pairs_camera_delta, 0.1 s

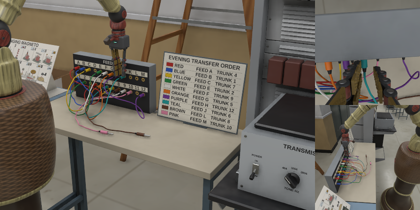R -177 -159 2054, 2 93 38, 84 19 -51, 23. Base. Camera 803, -1 -93 -36

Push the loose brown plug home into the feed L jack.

position x=+11 y=+2 z=-36 rotation rx=+0.0 ry=+7.3 rz=+2.8 | base forward=+0 left=+0 turn_left=+0.0
